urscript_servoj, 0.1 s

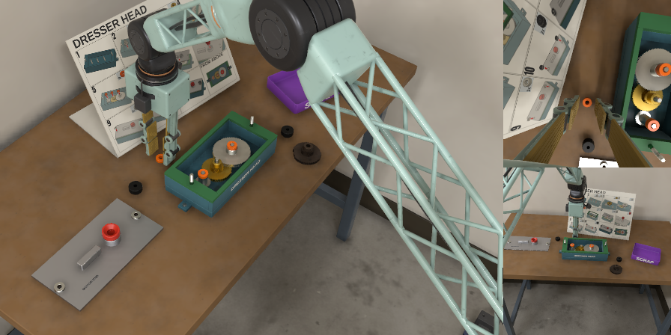R joints 15 60 71 0 50 -105, 970 -245 35, 0 0 -100, -100 -2 0, 39. Torso joints 148. Camera 202 599 1249, 35 -57 -74, -81 -58 7
servoj([0.2544, 1.0442, 1.2306, -0.0008, 0.8693, -1.8406])
rq_move(198)
set_torso([0.148])

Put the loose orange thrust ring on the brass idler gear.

servoj([0.2546, 1.0505, 1.2353, -0.0008, 0.8557, -1.8408])
